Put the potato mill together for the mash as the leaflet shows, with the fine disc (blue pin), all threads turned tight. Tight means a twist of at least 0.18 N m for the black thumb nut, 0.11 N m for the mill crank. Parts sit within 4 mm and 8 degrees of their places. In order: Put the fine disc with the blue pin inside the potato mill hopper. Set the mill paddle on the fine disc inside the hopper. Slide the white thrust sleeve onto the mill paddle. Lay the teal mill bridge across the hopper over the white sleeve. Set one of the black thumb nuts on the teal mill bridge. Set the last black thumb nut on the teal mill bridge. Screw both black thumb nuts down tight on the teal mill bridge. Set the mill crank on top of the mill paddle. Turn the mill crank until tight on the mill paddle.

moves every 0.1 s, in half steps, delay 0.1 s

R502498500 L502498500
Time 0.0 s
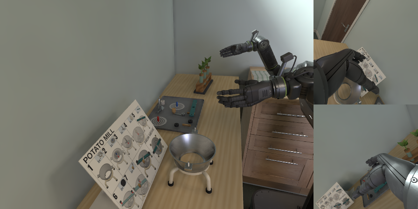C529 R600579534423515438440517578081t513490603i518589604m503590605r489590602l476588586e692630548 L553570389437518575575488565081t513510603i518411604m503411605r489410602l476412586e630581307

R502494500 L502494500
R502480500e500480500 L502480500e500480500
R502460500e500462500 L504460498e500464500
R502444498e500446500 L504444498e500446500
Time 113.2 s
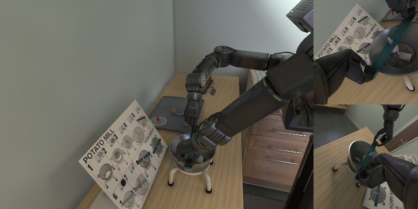C529 R534631425501600503452503412011t511523604i513556605m505536557r492534552l483533547e584570506 L518631375499600500570501429012t514480604i513447605m505463559r492466553l483467547e576531336

R504498499496644503500 L508498497498648498500i502514495m500500497r500500498l500500498e451562474
R504496499497646505500m500500498r500500498l500500498 L509498494498646498500e447582462
R502496500499616504500 L507498493498616498500m500500498r500500498l500500498e455570471
R502496500499578504500t504512497i501487497m500501499l500500499 L505498491498576498500t500487497i502511497m500500498e467548485
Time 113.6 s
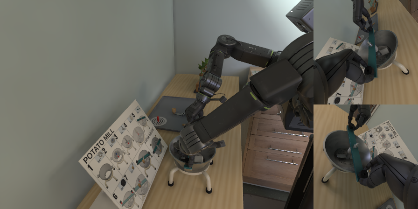C529 R534631425503600501405503467010t511524604i513557605m505536554r492534549l482533545e583562498 L519631375500600501501501400013t514481604i513448605m505463556r492466550l482467545e569540332

R502496500501536504500t501505499i500495499m500501500 L503498493498536500500t500496499i501505499m501500500r499500500l500499500
R502498500500506502500t499500500i500501500m500500501r500500501l500500501 L503498495498504500500t500502500i500502499m500500501r500500501l500500501
R502498500502456500500t499499500i500501500 L504498497498456500500t500504500i500501499
R504498501500408500500t500499500i500502500 L504498499500408500500t500504500
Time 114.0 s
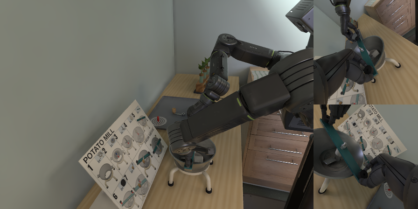C529 R534631425501600500401501488013t510522604i513558605m505537555r492534549l482533545e582562496 L519631375500600500480500402014t514480604i512443606m505463555r492466550l482466545e568542331

R504498501500374500500t500499500 L504498499500374500500t500504500i501501499
R503498504498362500500 L502498500500360500500t500503500i500500499
R499498504496358501500i501500500 L502498498500358500500t500501501
R496496503494360501500 L504498497500358500500t500499500
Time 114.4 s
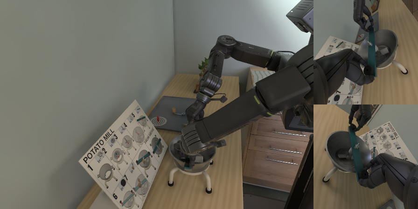C529 R535631425503600503425504433015t511521604i513560605m505537555r492534550l482533545e584568505 L519631375501600500540500409019t514484604i513443605m505463556r492466550l482467545e576535331

R498496502494356501500 L504498497500356502500i500497500m500500502r500500502l500500501
R500498500494350499500t501498500i499500500m500500503r500500502l500500501e470602456 L504496497498350502500t499498500i500497501m500501503r500500503l500500502e502474534
R504498499492358499500t502500500i499496500m500500507r500500506l500500505 L506498497498362502500t499495500i500503501m500500506r499500505l500501505e488498514
R506498497492394499500m500500507 L509500494498398498500t499499500i500504500e484512499
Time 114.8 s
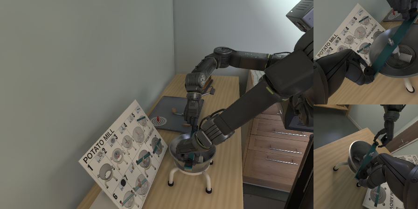C529 R533631425501600503491503400016t511520604i513560605m505536557r492534551l482533546e580583502 L518630375499600501593501462019t513484605i512440605m505464558r492466552l482467547e578530335

Rt501500500 Li500506500e488518488
R504498499498480500500t501506499i501495499m500500501r499500500 L508500499498482498500i500506500e495518481
R504498501500520500500t501513497i501489497m500500498r500500498l501500498 L506500501498522498500t500499500i500502500e506526463
R502498502502570500500t501518495i502485495m500500497 L507500503498570498500t501494499i501505498r500500499l500499499e517524457
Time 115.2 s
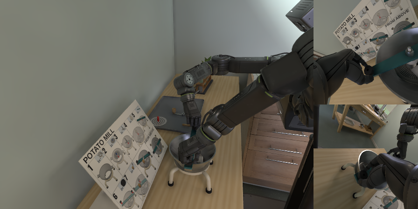C529 R534631425501600500525500403013t513521604i513556605m505536562r491534555l482533550e579586498 L519631374500600500600500494016t512483604i512444606m505463562r491466556l482468550e577533332

R504498501502612502500i502485495r500500497 L504500501500612500500t501489498i502511496m500500498r500500498l501499498
R504498501500636502500t502516496i502485495m500500497l500500498 L502498502500634502500t501484496i503517494m500500497r500500497
R504496501498642502500r500500498e529384528 L502494502503642504500l501500498e473470566
R507498503496638503500m500500497r500500498l500500498e520388499 L503494504502642502500i503518494m500500497r500500498l500500498e461498543
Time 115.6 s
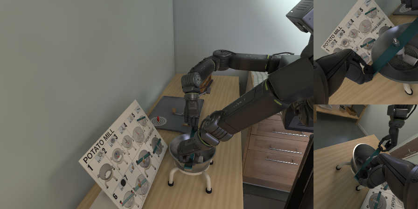C529 R534631425501600503471503404011t512522604i513555605m505537558r492534552l482533547e583575506 L519631374500600499583499444012t513478604i513445605m505463560r491466553l482467548e577531334

R504498501496636503500i502486496r500500498e508414478 L506496501502640500500t501485496i503516495r500500498l500500498e458532501
R506498499496638503500 L508498497500642498500i502513496m500500497r500500498l500500498e453562471
R504496499499646504500t504516496m500500498r500500498l500501498 L508498497498648498500r500500498e444580467
R502496502499626506500 L507498495496626499500m500500497r500500498l500499498e449576472
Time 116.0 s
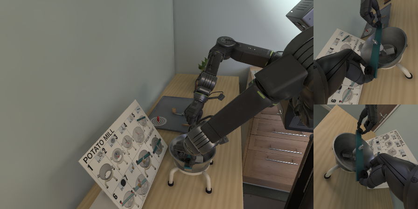C529 R534631425503600502415503448011t510523604i513556605m505537556r492533550l482533545e584563501 L518631375499600502523502403013t513480604i513447605m505463557r491466551l482467546e571537333

R502496502499586506500 L505498493496584499500
Rt506515496i501484495m500501498r500501499l500501499 Lt501483495i502514495m500500498r500499498l500499498
hold
Lt501486496i503517494m500499498r500499498
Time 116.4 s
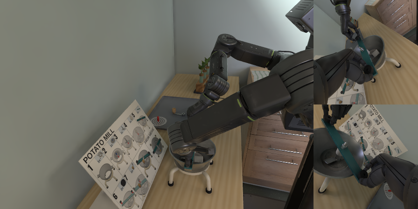C529 R534631425501600500400501491011t512523604i513556605m506537554r492534548l482535544e582562495 L519631375500600500477500403011t513478604i512445606m505463554r492466549l482466544e567544331

hold
Rr500501499l500500499 L504498499
hold
hold
hold
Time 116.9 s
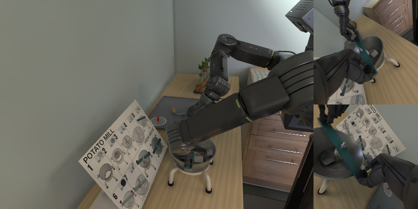C529 R534631425501600500400501492011t513523604i512556605m506538553r492535547l482535543e582562495 L519631375500600500476500403012t513477604i512444605m505462552r492465547l482465543e567544331

hold
R504498499500496500500t501509498i501491498 L504498499500496500500t500493498i501510497r500499500
R504498499500486500500t500501500i500499500 L504496497500484500500t500499500i500501500r500500499
R504498499500446500500t500499500i500501500 L504496497500444500500t500501500i500499500r500501500
R504498499498402500500t500499500i500501500e515518554 L504494497500402500500t500502500i500499500r500501500
R504498501498374500500t500498500i500501500 L504496499500372502500t500503500i500499500
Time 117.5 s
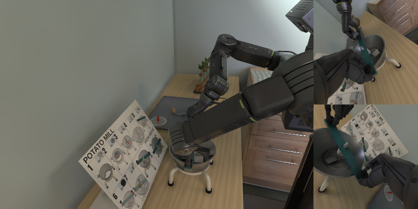C529 R534631425502600501404502471015t513521605i512559605m505538553r492535547l482535543e583563499 L519631374500600500497500400014t513478604i512441606m505462552r492466547l482465543e570542329

R503498504496364503500t500497500i500501500 L504496499500362502500t500503500i500499500
R501498504496362503500i500502500 L504496499500360500500
R496496503496362503500 L504496497500360500500i500498499m500500502r500500501l500500501
R498498500496358501500m500500501r500500501l500500501 L502496498500358500500i500499499m500501505r500500503l500501503
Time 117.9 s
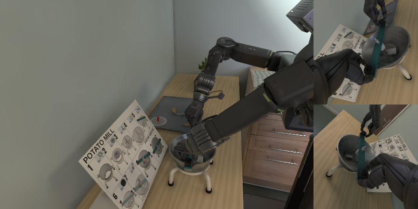C529 R534631425501600503447503415018t512518605i512561606m505538553r492535547l482535543e584571506 L519630374500600501565500424018t513481604i512440606m505462553r492466548l482466543e577533331

R500498500494350499500m500499505 L502498498500352502500r500500506e499468545
R504498499494358499500t500506500i500494500m500499509r500499508l501498507 L504498497498362500500t500497500i501504500m500501508r500500507l501501506e486494525
R506496499492394499500l501498507 L508500497498398500500t500500501
Rt500506500i501493500 Li500504500e486516490
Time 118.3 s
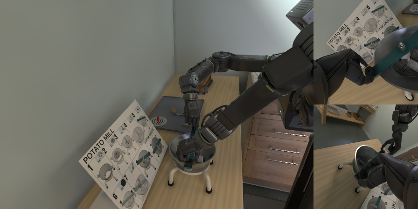C529 R534631425500600501516501401013t513521605i512558606m506536561r492534554l482533548e579585499 L518630374499600501599501485017t512483604i513442605m505464561r492466555l482467549e577530335

R504498499498480500500t500502499i501496499 L510500498498482498500t501501500i500504500e493518483
R504500499500520502500t500510497i502491497r500500499l500500499 L506500501498522498500i500504500e504522465
R502500502502570502500t500516495i502486495m500500497r500500497l500500498 L506500501498570498500t500498500i500501500e517524455
R504498501502610502500t501519494i503484495 L504500501500610500500t500493499i500504499m500500499r500500499l500500499
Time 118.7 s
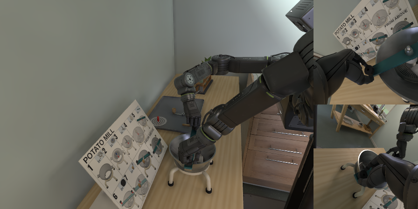C529 R534631425500600500515500401012t513521604i513555605m506537561r492534554l482533549e580585500 L519631374501600500599499484017t513483604i513443606m505464562r492466556l482467550e578533331

R504498501500632500500r500500498l501500498e532410555 L502498502500632502500t501488498i502510497m500500498r500500498l500500498
R504496501496638501500i502485495m500500497r500500498l501500498 L501496504502638502500t501484496i502516495m500500497r500500497e476480553
R506498501494634501500t504517495r500500498e518394501 L503494504502638502500i503516495m500500497l501500498e464500537
R506498501496632501500m500500497r500500498l500500498e506440489 L506496501500636500500t502484495m500500497r500500498l501500498e458530503
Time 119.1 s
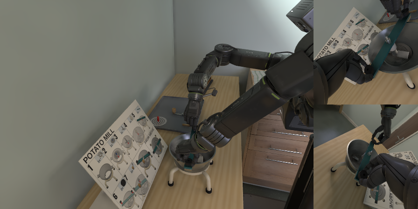C529 R534631425500600502447502415011t511522604i514555605m506537557r492534551l483533547e584570506 L518631374499600500565501424012t512480604i513446605m506463559r492466553l482467548e576531335

R506498499496636501500 L508498499500638498500t502482495m500500497r500500498e455560473
R504496499496644503500t505517495m500500498r499500498l500500498 L508498497498644498500r500500498l500500498e446574471
R504496499497628505500 L510498496498624498500t503484496m500500497r500500498l500500498e448568482
R504496499499590506500t506516496m500500498e481498450 L507496495498586498500m500500498e459546497
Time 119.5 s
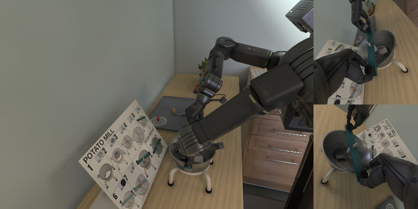C529 R534631425502600500405502470011t511523604i514556605m506537555r492534549l482533544e583565500 L518631375500600501497501400012t512478604i513445605m506463556r492466551l482467546e569540332

Rt503508498i501493498m500500499 Lt501493498i500507498m500500499e476526502
R504496499500516502500t499500500i500501500m500500501r501500501l500500501 L506496497500514500500t499501500i500501500m500500502r500500501l500500501
R504498499502472500500t499499500 L506496499500470500500t500503500i501501500
R504498499502422498500t500499500i500501500 L506498499500420500500t500504500i501501499
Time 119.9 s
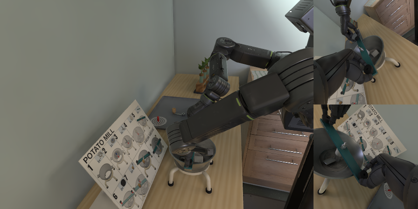C529 R534631425500600500401500487013t510521604i514558605m506537555r492534550l482533545e581566498 L519631374500600500480500402014t511479604i512441606m506463556r492466551l482467546e567542331

R504498501500384498500t500498500i500501500e521520561 L504498501500380500500t500504500i501501499
R503498504498364500500i500501500 L504498501500360500500
R501496504496358503500i500501500 L502496502500356500500
R498496502496356503500 L502498498500354500500
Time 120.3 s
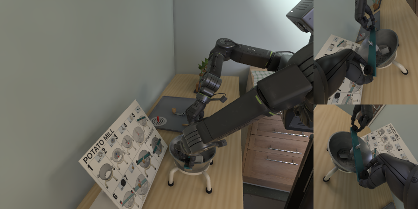C529 R535631425502600502428503430016t510519604i513560605m506537555r492534550l482533545e584570506 L519631374500600500543500410017t511482604i513441605m506463557r492466551l482467546e575535330

R496496503496354503500 L502498498500352500500
R498498500494348501500t500499500m500500501 L502498498500348502500i500499500m500500502r500500502l500500501e506470534
R502498500494352499500t502504500i499497500m500500507r499500506l500500505 L506498497498354502500t501497501i499501501m500500505r500500504l500500504e492496514
R504498499494386499500t502505500i499495500 L509498494498388500500t501500501i499502501e487514496
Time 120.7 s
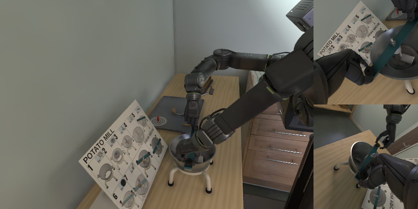C529 R533631425500600502497502400016t511520604i513559605m506536557r492534551l482533546e581584503 L518630375499600501594501467019t510484604i513441605m506464559r492466553l482467548e578530335

R506496499494430499500e482516452 L511500494498430498500i499504500e487520486
R506496499496474499500t501500500i500494500 L510500498498474498500t502499500i500506500e493520481
R504498501500510500500t500506499i501495499 L508500501498510498500i501506500e503522469
R504500501502560500500t500513497i502490497m500500498r500500498l500500498 L506500501498560498500t501496499i501502499e516526453
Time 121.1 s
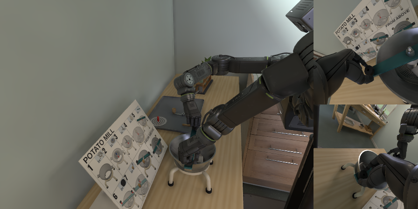C529 R534631425500600500524499403014t513520605i512556606m506537562r491534556l482533550e579586498 L519631374500600500600500493016t512483605i512445606m506463562r492466555l482467550e577533331

R502500502502604502500t501519494i503485494m500500497l501500498 L504500501500604498500t501491499i501506498l500500499
R504498501500630502500i502485495r500500497 L502498502500630500500t501486497i502513496m500500497r500500498l500500498
R504496501496638503500t503518495i502485495m500500497l501500498e530390531 L503494504503640504500t501483496i503518494e477466567
R507496503494634501500r500500498e521390505 L503494504503638504500t501485496i503519494r500500498l501500498e466492548
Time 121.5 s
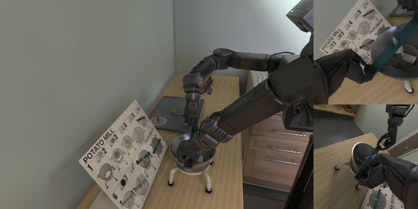C529 R534631425500600503466503406011t511522604i513555605m506537559r492534553l483533548e583576506 L518631374500600499580500440012t512478604i513445605m506463560r492466554l482467548e578531333

R506498501494634501500m500500497r500500498l500500498e510422486 L507496503502638500500t502484495m500500497r500500498l501499498e461526509
R506498499496636501500 L510498500500640498500t503482495i503516495r500500498e457558473
R506496499496646503500m500500497r500500498l500500498 L510498496497646496500m500500497r500500498l500500498e449578462
R504496499497636505500 L509498494496634499500m500500497r500500498l500500498e445574475
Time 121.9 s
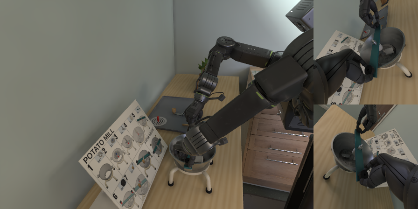C529 R534631425502600501413502451011t509523604i514556605m506537556r492534551l482533546e584565503 L518631375499600501518501402012t511480605i513447605m506463557r492466551l483466546e572537332

R504496499497598505500t506517495i501484495m500500498r500500498l500501498 L509498492496594499500
R504496501499556504500 L507498493498552500500m500500498r500500498l500500498
hold
R504496499m500501499r500501499l500501499
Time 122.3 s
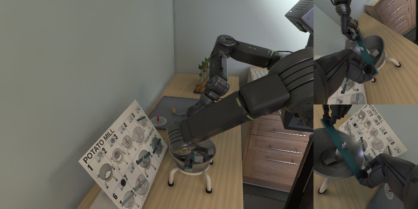C529 R534631425500600499400500490011t512523604i512556605m506537554r492534549l482534544e582563496 L519631374500600500477500403011t512477604i513444606m506463554r492466549l482466544e567543331

Lt503486496m500499499r499499499l500499499
L506498499
L504498499
Rt503516495r500501499
Lt503486496r500499499
hold
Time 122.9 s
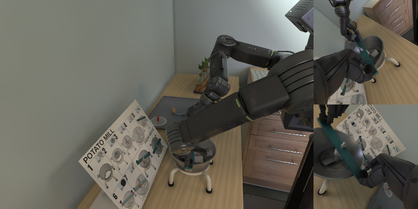C529 R534631425500600500400500492011t512523604i512556605m506538553r492535547l482535543e582563495 L518631374500600500476500403011t512477604i513444606m506462553r491465547l482465543e567543331

Rt502511497i502488497 Lt502490497i501514496
R504498499500496500500t501503499i501496499 L506498499500494500500t500497499i500504499
R504498499500482500500t500499500i500501500 L506498499500480500500t500501500i500499500r500501501
R504498499500442500500t500499500i500501500 L508498499500440500500t500501500i501499500
R504498501500400500500t500498500i500501500e518514556 L508496501500398500500t501502500i501499500
R504498501500372500500t500498500i500502500 L506496501500372500500t501503500i501499500
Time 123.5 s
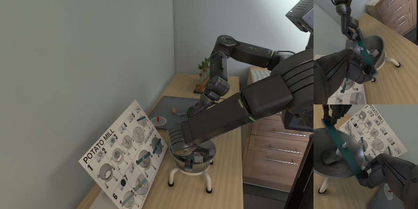C529 R534631424501600500403501477014t511521604i512559606m506538553r492535547l482535543e583564499 L519631374500600500491500400014t512478604i512441606m506462553r492466548l482465543e570541329

R503496504498364502500t500497500i500502500 L504496501500362500500t500504500i500496499m500501502r500500501l500500501
R501496504496362503500 L504496499500362500500t500503500i500497499m500501505r500500502l500501503
R496496503496362503500m500500501r500499501l500500501 L502498500498360500500i500499499r500501505l500501502
R498496502496358501500t501499500m500499504r500499504 L502498498498356500500i500501500m499500505l500501504
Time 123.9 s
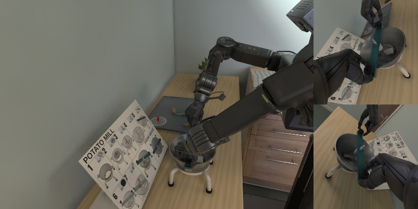C529 R534631425501600502441503419018t511519604i512561606m506538553r492535547l482535543e584572506 L519631374501600501558500419019t512482604i513438605m506463556r492466550l482466545e577533331

R500498500496350499500m500498506r500499503l500498504 L502498498498350502500m499500505r500500502e499478533
R504498499494362499500t501505500i501493499m499499508r500499507l501498506 L506498497498364502500t501495500i500504500r500500503l501501504e489504508
R506496497494398499500t501504501i501493500 L509500494498402500500t501500500i500505500e486518490
R506496497t500504500 Li500505500r500500502e489522482
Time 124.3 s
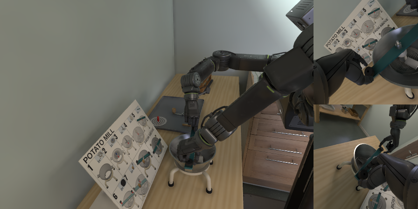C529 R533631425500600502510502401014t512520604i513558605m505536560r492533553l482533548e579585499 L518630374499600501598501480018t511483604i513440605m505463562r492467554l482467549e577531334

R506498499498482500500t500502500i500498500 L508500499498486498500i500505500
R504500501500524500500t500509498i501493498m500501499r500501499l500500499 L507500503498526498500i500505500e508524462
R502500502500574500500t500515496i502487496m500500497r500500497l500500498 L505500503500574498500t500499500i500502499e517522459
R502498502500612502500t500517495i502485495 L503498504500612500500t501494499i501507498r500500499l500500499
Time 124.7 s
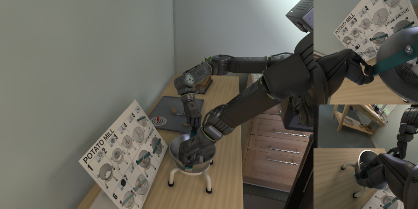C529 R534631425500600500520500402013t513521605i513556605m505537561r492534555l482533549e580585500 L519631374501600500599499488017t513483604i513443606m505463562r492466555l482467550e578534329

R504498501500634502500t502518495i502484495m500500497r500500498l501500498e532410555 L502498502502634502500t501488498i502513496m500500497r500500498l500500498
R504496501496638503500m500500497r500500498l501500498 L503494504503640504500t501484496i503518494r500500497e473470566
R507498503494636501500r500500498e516398501 L505494503502638502500l501500498e461496545
R506498501494632501500m500500497r500500498l500500498e504444487 L506496501500636500500t501484496i502516495m500500497r500500498l501500498e457528507
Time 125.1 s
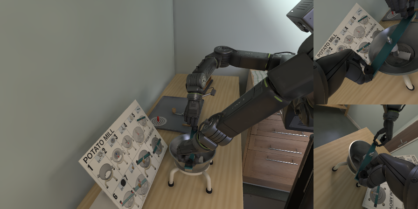C529 R533631425500600503454502411011t512522604i514555605m505536557r492534552l483533547e584570506 L519631374499600500570501429013t513480604i513446605m505463559r492467553l482467548e576531335

R506498499496638501500 L508498499498640498500t502483496r500500498e453558475
R504496499496644503500m500500498r500500498l500500498 L508498497498644498500m500500497r500500498l500500498e445572473
R502496502497624505500t505516495m500501498r500500498e478494441 L507498495498620498500t502484496r500500498l500500498e450566482
R504496501499586506500t505514496i502485495 L507498493498582498500t502485496i502513496m500500498e464548490
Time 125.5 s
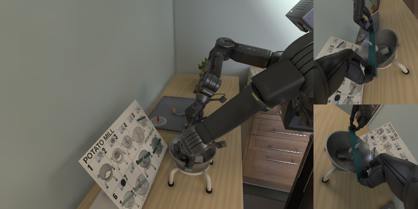C529 R534631425502600501407502464010t510523604i513556606m505537555r492533550l482533544e582566500 L519631375499600501503501400013t512480604i513446605m505463556r492467551l483467546e569539332

Rt502506498i500493498m501500500r500501500 Lt501494499i501507499m500500499l501500500e481528493
R504496501500514502500t499500500i500501500m500499501r500500501l500500501 L506496497500510500500t499502500i500502499m500500501r500500501l500500501
R504498499502468500500t498499500 L506496499500464500500t500503500i501502499
R504498501502416498500t498498500i500501500 L504498501500414500500t500504500i501501499
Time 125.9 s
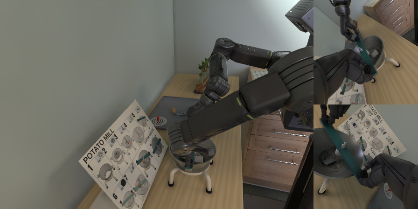C529 R534631425500600500401500489013t511522604i513558606m505537554r492534549l482533544e581566498 L519631374500600500479500402014t512479604i512442606m505463556r492467550l482467546e568542331

R504498501502380498500t499498500i500501500 L504498501500378500500t500504500i500501499
R503498504498362500500t500497500i501502500 L504496501500360500500
R501496504496358501500 L502496500500356500500t500501500
R496496503494356503500i500501500 L502498498500354500500i500501500
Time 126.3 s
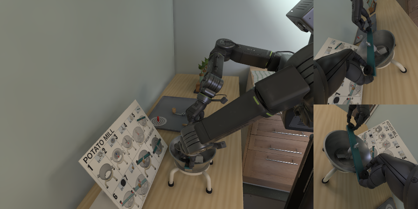C529 R535631425502600502423503436016t510519604i514561606m505536554r492533550l482533545e584571506 L519631374500600500536500407018t512483604i512442605m505463556r492467551l482467546e576535330

R496496501494354501500m500500502r500500501l500500501 L502498498500352502500
R498498500494348501500m500500503r500500502 L502498498500348502500i500498500m500500502r500500501l500500501e505476530
R504498499494354499500t502504500i499495499m500500507r499500505l500500505e468572428 L506498497498356502500t500496500i500503500m500500506r500499505l500500504e491500508
R506496499494388499500t502505500i499494499m500500506 L509500494498392500500t500498500i500504500e485516492
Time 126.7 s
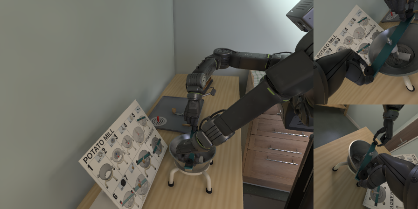C529 R533631425500600503489503401017t511519604i513561606m505536557r492533551l482533546e581585502 L518630375500600501591501460019t512484604i512441605m505463557r492467552l482467547e578530334

Rt502505500i500494500 L513500494498436498500t502499500e487522484
R504496499496476501500t501499500i500498500e493498481 L510500498498478498500i500504500e495520481
R504498501500516500500t500506499i501496499 L508500501498516498500t501499500i500501500e505524467
R502500502502566502500t500513497i502490497m500500498r500501498l500500498 L507500503498566498500t501492499i501507498m500500499r500500499e515516469
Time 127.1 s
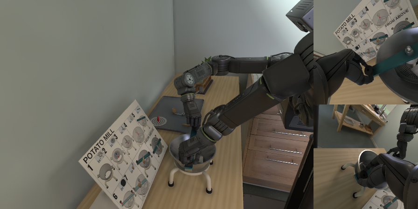C529 R534631425500600500526500403014t513520605i513557606m505536562r491533555l482533550e579586498 L519631374500600500600500494016t513483604i512444606m505463562r492466556l482467550e577533331

R504500501502608502500t500518495i502486496m500500497r500500497 L504500501500606498500t501486497i502513496m500500497r500500497l500500498
R504498501500632502500l501500498 L502498502500630500500t501484496i503517494l501500498
R504496501496636503500t502518495i501486496m500500497r500500498l501501498 L502496502502638502500t501487497m500500497e477474557
R504498501494634501500t503517495r500500498e519400505 L504496501502638502500m500500497r500500498l501500498e466498538
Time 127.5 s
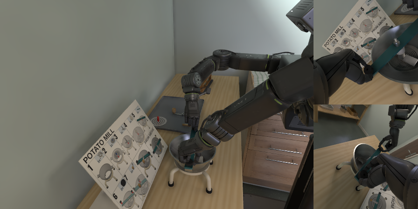C529 R534631425500600503473503404011t511522604i514556605m505536559r491533552l482533548e583575506 L519631374500600499584499446012t513478604i512445605m505463559r492466553l482467548e578531333

R504498501494634501500m500500497r500500498l500500498e508430486 L506496501502638500500r500500498e460530503
R506498499494638501500 L508498499498640498500t501485496i502513496m500500497r500500498l500500498e455556475
R504498499496646503500i502484495m500500497r500500498l500500498 L508498497498646498500r500500498l500500498e443570477
R502496500497634505500 L507498495496630499500e445568485
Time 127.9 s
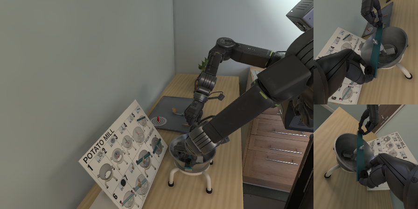C529 R534631425502600502417502444010t511524604i513557605m505536556r492534550l482533546e583565502 L519631375499600501526501403013t512480604i513446605m505463556r492466551l483467546e572537332

R502496502499594506500 L505498493498590498500t502485496m500500498r499500498l500500498
R504496501499552504500t505515496i502484495m500501499r500501498l500501498 L505498495
R504496501 L506498497500518500500i503516495m500499498r500499498l500499499
hold
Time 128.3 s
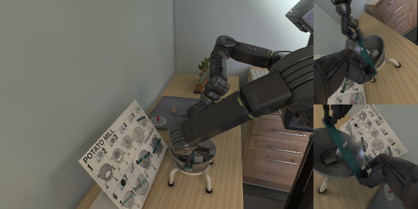C529 R534631425500600500401500490011t512523604i513557605m505537554r492534548l482534543e581564496 L519631374500600500478500402011t513478604i512444605m505463554r491466549l482467544e567543331

hold
L506498499500500500500
Rt501515496m500501499r500501500l500501500 Lt502489497r499499499l500499499
L504498499
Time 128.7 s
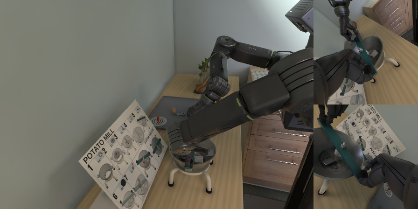C529 R534631425500600500400500492011t513523604i513557605m505537553r492534547l482535543e581564496 L519631374500600500476500403012t512477604i513444605m505462553r492465548l482466544e567543331

hold
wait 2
R504498501500496500500t502510497i502489497 L504498499500494500500t502493498i501511497
R504498501500486500500t500502500i500497500 L506498499500484500500t500498500i500503500
R504498501500446500500t500499500i500501500 L506498499500444500500t500501500i500499500
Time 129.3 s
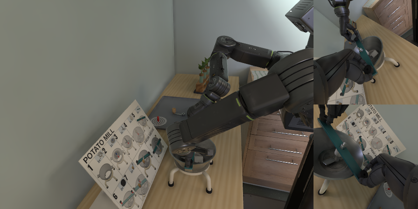C529 R534631425500600500400500491012t512523604i513557605m505538553r492535547l481535543e581564496 L519631374500600500477500403012t512477604i512443605m505462553r491464547l482465543e567543331

R504498501502402500500t500499500i500501500e517514554 L504498499500400500500t500502500i501499500
R504498501500372500500t500498500i500501500 L502498502500370500500t500503500i500499500
R503498504498360500500t500497500i501501500 L502496502500358500500i500499500
R498496502496358501500 L502496500500358502500
